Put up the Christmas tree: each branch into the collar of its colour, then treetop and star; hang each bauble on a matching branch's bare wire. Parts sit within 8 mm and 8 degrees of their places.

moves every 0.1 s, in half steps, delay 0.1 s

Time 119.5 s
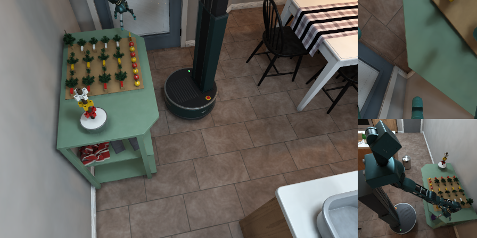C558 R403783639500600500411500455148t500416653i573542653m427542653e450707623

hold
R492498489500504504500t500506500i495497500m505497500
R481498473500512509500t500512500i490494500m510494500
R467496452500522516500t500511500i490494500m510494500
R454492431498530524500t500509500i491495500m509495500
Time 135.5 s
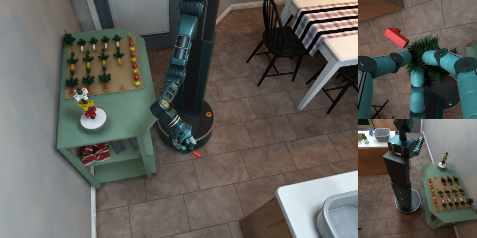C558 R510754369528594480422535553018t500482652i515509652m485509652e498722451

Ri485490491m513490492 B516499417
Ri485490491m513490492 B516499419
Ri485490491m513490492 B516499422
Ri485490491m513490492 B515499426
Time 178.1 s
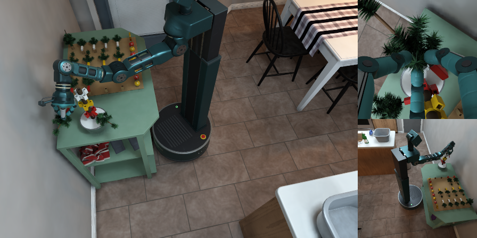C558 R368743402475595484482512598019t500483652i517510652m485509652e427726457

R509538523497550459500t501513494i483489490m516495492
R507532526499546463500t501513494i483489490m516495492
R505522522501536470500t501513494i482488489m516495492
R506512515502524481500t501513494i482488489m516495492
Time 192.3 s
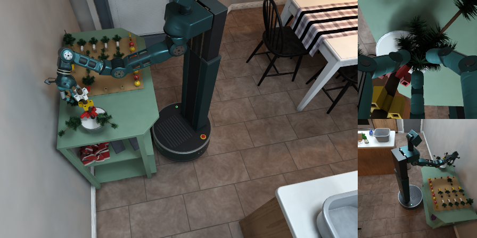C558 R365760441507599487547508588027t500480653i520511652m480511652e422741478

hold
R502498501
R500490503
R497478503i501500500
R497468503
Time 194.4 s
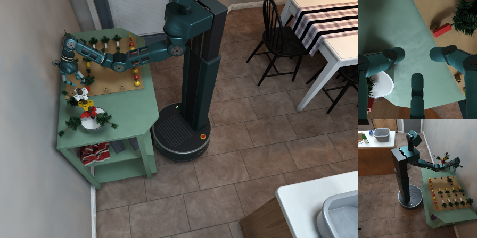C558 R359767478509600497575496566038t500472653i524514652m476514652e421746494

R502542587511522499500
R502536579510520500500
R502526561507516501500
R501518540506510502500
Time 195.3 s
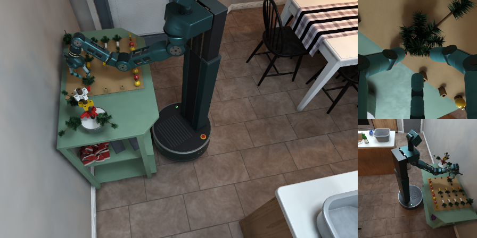C558 R359777500509600504586490550038t500472653i524514652m476514652e424754504

R503540500
R504544501
R504538501
R503530503
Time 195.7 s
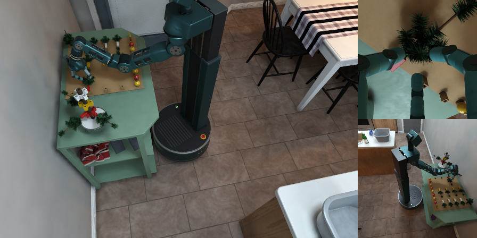C558 R360784500510599505586489550038t500472653i524514652m476514652e426758504

R502520501
R500510500
hold
R501500498501500498500
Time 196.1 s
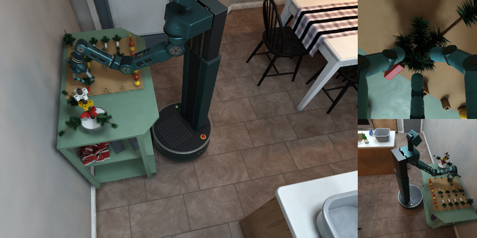C558 R360789500509599505586490550038t500473653i524514652m476514652e428761504

Rt500503500i498499500m502499500
R500500500t500505500i496498500m504498500
Rt500505500i496498500
Rt500505500i496498500m504498500
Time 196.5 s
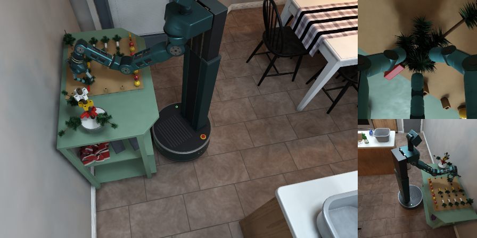C558 R360789500510599505586489550034t500475653i522513652m478513652e428760504

Rt500505500i496498500m504498500
Rt500506500i496498500m500500501
Rt500507499i496497500m499500500
Rt500507499i499500500
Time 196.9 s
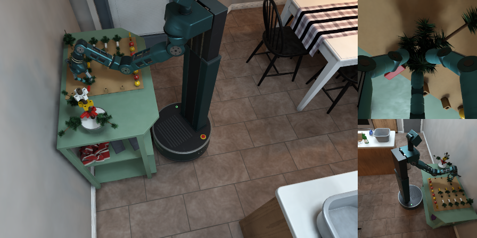C558 R360788500510599505586489550027t500479653i518511653m480512653e428760504

Rt500506499
Rt500501500i498499499m502499499
Rt500504498i492495496m509495496
Rt500508495i486492493m515492493
Rt500512494i483490491m518490491
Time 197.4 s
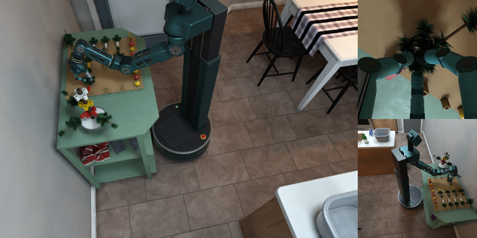C558 R360789500510599505586489550021t500485652i517510652m480512652e428760504

R501496498502500501500
R501492496504500501500
R501492496507500501500
R501490496507500501500
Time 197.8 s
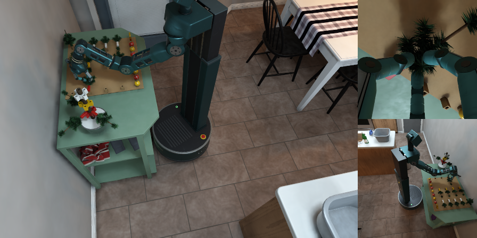C558 R360788500510599507586488550019t500487651i515509652m481511652e428760503

R500484497506500502500
R498478499
R500474500
R500470500
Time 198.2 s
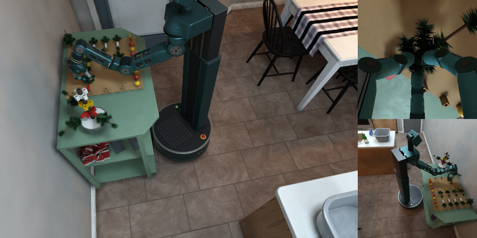C558 R360785500509599511586487549019t500487652i515509652m481511652e427759501

R500470500
R500472500
R500482500
hold
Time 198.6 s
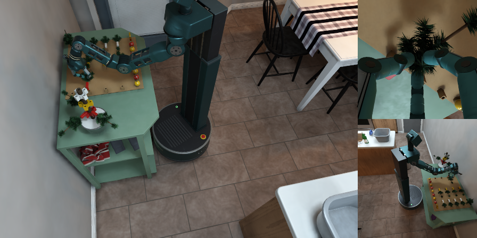C558 R360779500509599511586487549019t500487652i515509652m481511652e425756501

hold
hold
R500488510492502504500t500505497i492496496m509495496
R498474522482506509500t500501500i499500500m501500500
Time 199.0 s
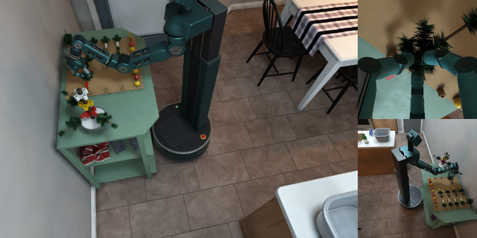C558 R360778500509599510586488549019t500487652i515509652m481511652e425756501

R497460536473510514500t500499500i501500500m499500500
R496450543466510519500t500498500i501501500m499501500
R497448544467510522500i501501499m499501499
R500452541471510520500t500497500i502501500m498501500
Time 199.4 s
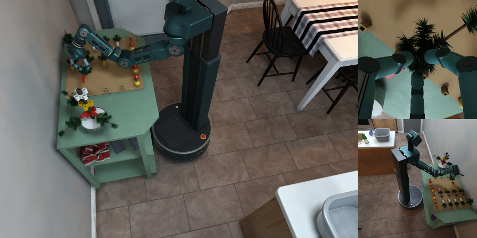C558 R359768507496599489590508544023t500484652i517510652m479512652e426756511

R502464530477506515500t500489500i507504500m493504500
R500476518486502511500t500483500i512507500m488507500
R501490508493502505500t500484500i512507500m488507500
Rm493504500
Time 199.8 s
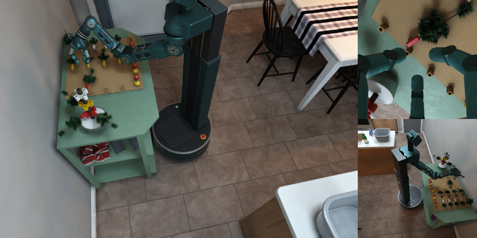C558 R359761513485596475589524538044t500471652i525515652m471517652e428757521

R498500499500500500500m499501500
Rt500498500m502499500
R500500503t500502500i498499500
R505504522503494500500t500504500i496498500m506496500
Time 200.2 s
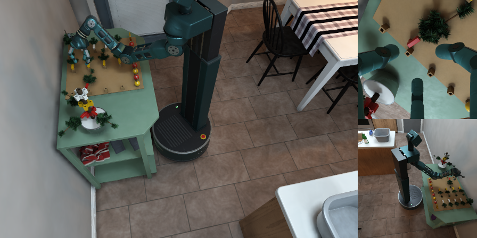C558 R359761513485595474590524537056t500464652i531518652m468519652e428757521

R510510544507486501500
R516514572510478503500t500504500i496498500
R522518590510470503500t500504500i496498500m504498500
R524518600511468506500m503498500
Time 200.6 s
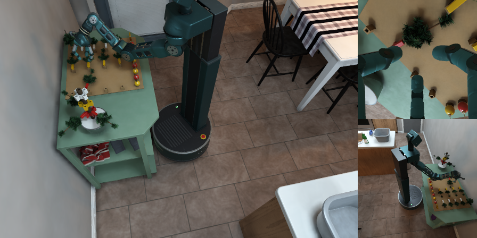C558 R361764524486597478584523550045t500469652i527515652m473515652e430756526

R526518604511468509500i497498499m503498499
R528518605510470513500t500506498i492495497m509495497
R528518602507472516500t500500501i499499500m501499500
R527518600508474519500t500504499i494497498m506497498
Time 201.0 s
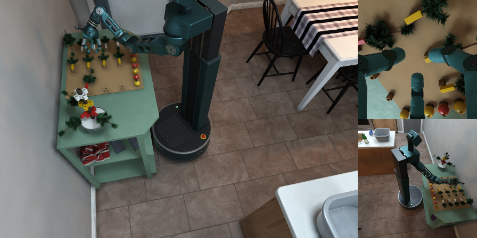C558 R367768547483597482568525569032t500474651i521512651m479512651e434753539

R526516591508476519500t500498501i503502502m497502502
R521510569506482515500
R513506544504490511500t500498501
R506504521502496507500
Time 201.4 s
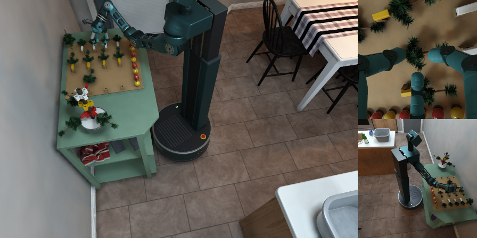C558 R372771565474595483552529580036t500473652i522513652m478513652e441751550

hold
hold
hold
B500500504
B500500514
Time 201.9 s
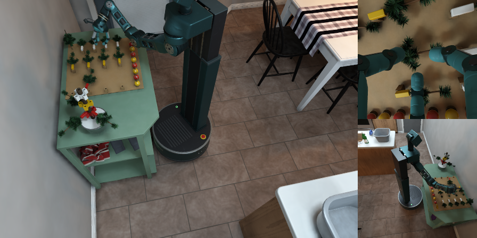C558 R372771566472594483551530581037t500473652i523513652m477513653e442751552

B500500530
R498500496 B500500545
B500500557
R498500496500498500500 B500500565
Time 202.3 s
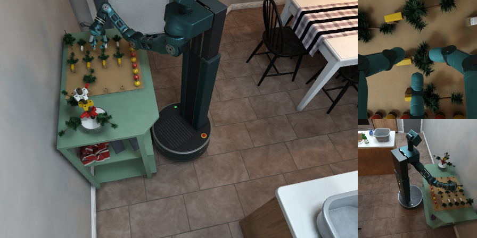C558 R368771555473594481544530584037t500473652i523513653m477513653e439751545

B500500570
B500500570
B500500566
B500500559
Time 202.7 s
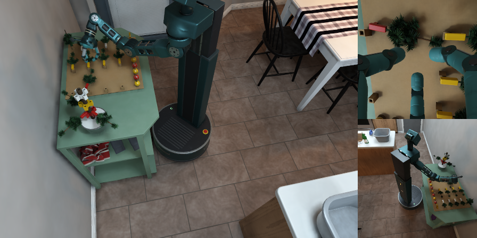C558 R363771522478594475525530592037t500473652i523513653m477513653e434751529

B500500549
B500500536
B500500521
R500500504
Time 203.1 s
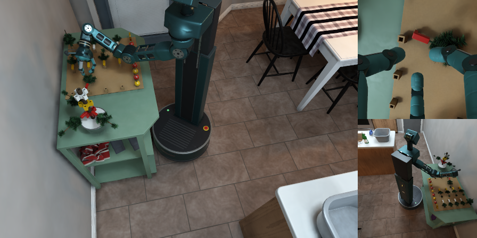C558 R363771499482594472511530595037t500473652i523513653m477513653e432751516

R500500504500502500500
hold
hold
hold
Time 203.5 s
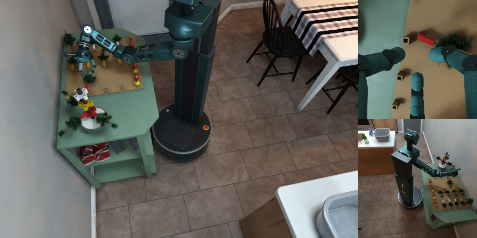C558 R363771498482594472511530595037t500473652i523513653m477513653e432751515

R501514517498496505500
R501530539496490511500
R501544559492486515500
R503550567490486520500
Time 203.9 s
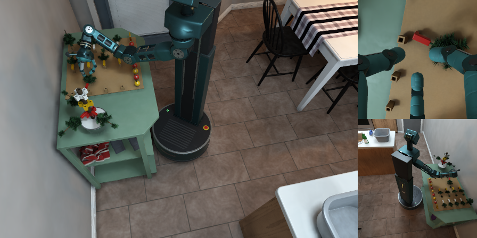C558 R363774501480593471506531595037t500473652i523513653m477513653e434753517

R504544556491490519500
R504530538495494513500
R502514519
hold
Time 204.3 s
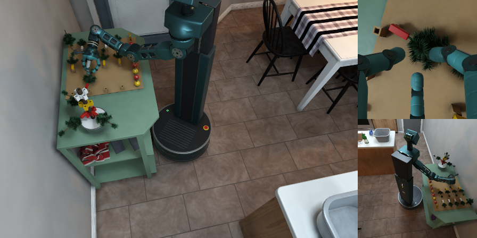C558 R363783513471588463494537593037t500473652i523513653m477513653e438755525

R499500498500500500500
hold
R499502498
R494516492
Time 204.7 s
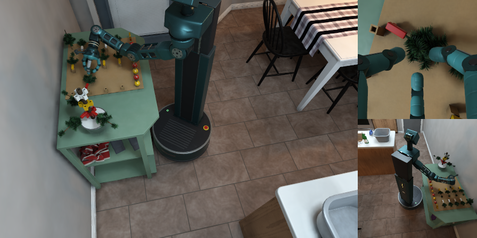C558 R363784514470588462494538592037t500473652i523513653m477513653e438755526

R489530485
R486536484
R487532486
R490526489
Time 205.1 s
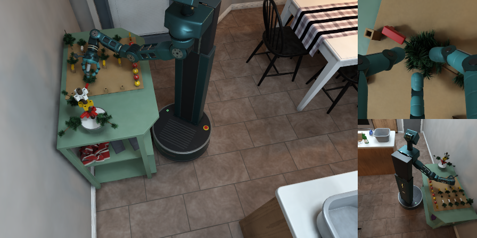C558 R361790511470588462494538592037t500473652i523513653m477513653e437755524

R494518492
hold
hold
Rt500502500i497499500m503498500
Rt500505500i496497500m505497500
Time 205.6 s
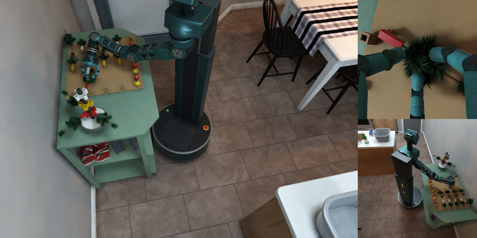C558 R360793509470588462494537593037t500473652i523513653m477513653e437755523

hold
Rt500505500i495497500m505497500
Rt500505500i495497500m505497500
Rt500505500m505497500
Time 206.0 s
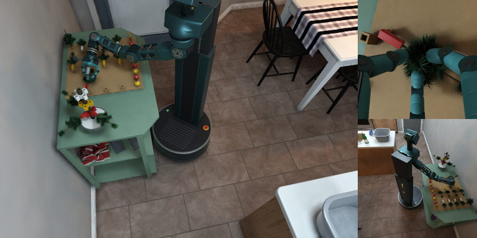C558 R360793509470588462494537593027t500478652i519511653m482510653e437755523

Rt500505500i495497500m505497500
Rt500502499i496497498m504498498
Rt500507496i489494494m510494494
Rt500511494i484491490m516491490
R501498497t500512494i483490490m517490490
R502486495
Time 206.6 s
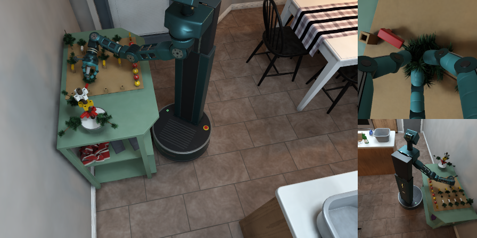C558 R360793509470588462494537593018t500482652i515509652m485508653e437755523

R503474492i484491491
R503464492
R505460491
R507462490
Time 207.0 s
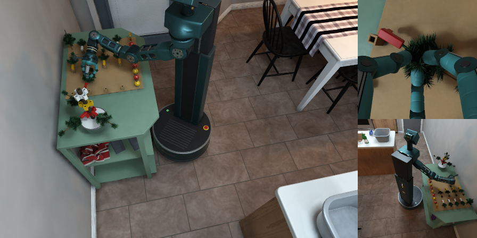C558 R360788508470588462494537593018t500482652i515509652m485508652e437756522

R505468491
R502482495
R501494497
hold
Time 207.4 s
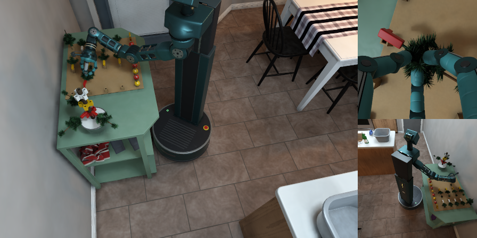C558 R361782506470588463494537593018t500482652i515509652m485508652e437756522

hold
hold
R500492500e500496500
R500482500e500484500
R500470500e502470499
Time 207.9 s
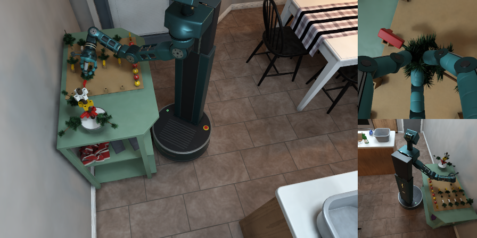C558 R361781506470588462494538592018t500482652i515509652m485508652e437755522

R500460500e502462499
R500450500e500460500
R500456500e500462500
R500462500e503464501
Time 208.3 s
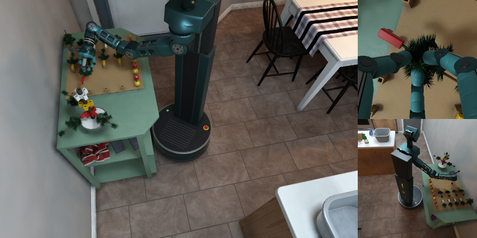C558 R361771506470588462494537593018t500482652i515509652m485508652e436748522

R500466500e503466501
R500466500e503468501
R500466500e503468501
R500468500e503468501
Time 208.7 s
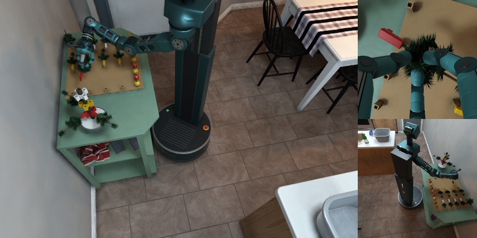C558 R361764506470588462494538592018t500482652i515509652m485508652e436740522

R500468500e502468499
R502468499e502468499
R502466499e502466499
R500464500e502464499
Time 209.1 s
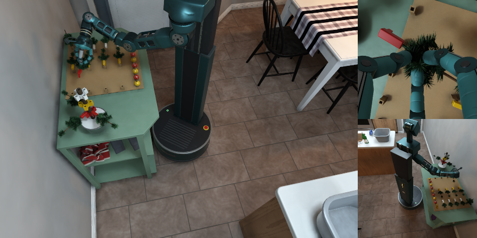C558 R361756506470588462494537592018t500482652i515509652m485508652e436733522

R500464500e503464501
R500462500e503464501
R500462500e502464499
R500464500e502464499
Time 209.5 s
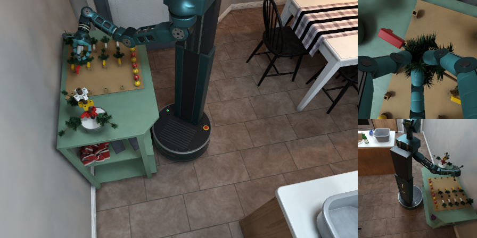C558 R361748506470588462494538592018t500482652i515509652m485508652e436725522

R500464500e502464499
R500468500e503466501
R500478500e504470500
R500490500e504482500
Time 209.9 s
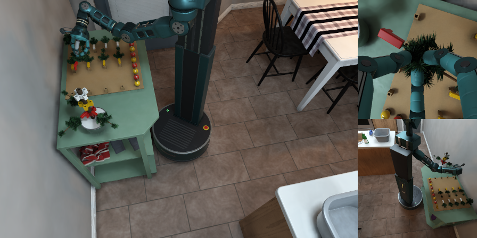C558 R361741506470588462494537592018t500482652i515509652m485508652e436717522

hold
hold
hold
hold
R509502482503500497500
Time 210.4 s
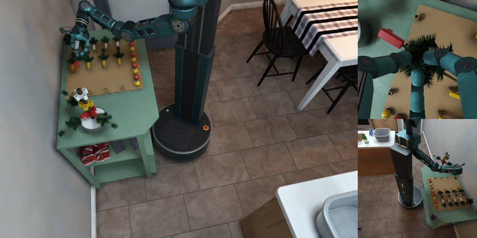C558 R361741506470588462494538592018t500482652i515509652m485508652e437714522

R517508461507502492500
R526514437513504485500
R532518421514506483500
R537520412515508484500
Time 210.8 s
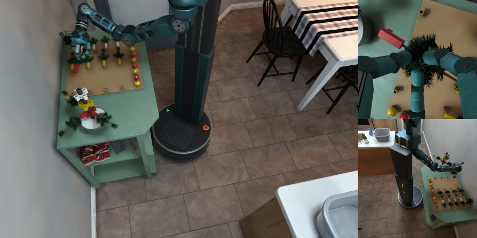C558 R364742499475591468497533594018t500482652i515509652m485508652e437719516

R540520411516512486500
R545518411515516491500
R548516414515518495500
R553516416514526498500
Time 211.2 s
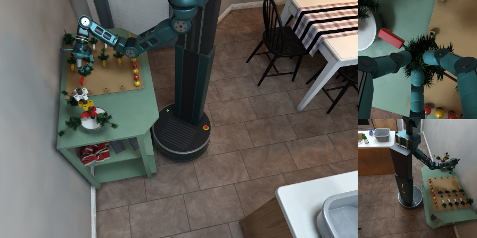C558 R373747480482596481509521597018t500482652i515509652m485508652e442729502

R559516418512536501500
R563514422505544502500
R565512426496546502500
R563506431493536499500
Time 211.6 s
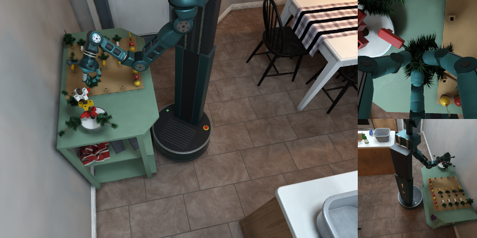C558 R386751462479598494534513593018t500482652i515509652m485508652e453740488

R555502439491522495500
R535500451492512497500
R517502466496508500500
R505500482
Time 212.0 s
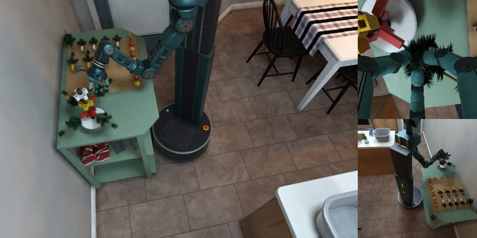C558 R397752449479597492551518584018t500482652i515509652m485508652e462746481

hold
R500500500
hold
hold
R498506501
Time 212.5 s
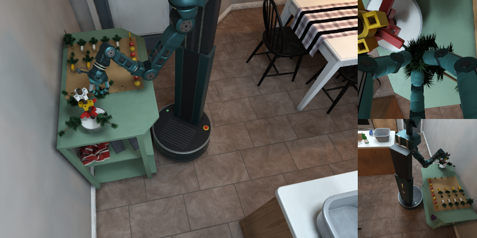C558 R398752447479597492553519583018t500482652i515509652m485508652e463746480

R499512503
R501516502
R500516500
R500518500498500501500
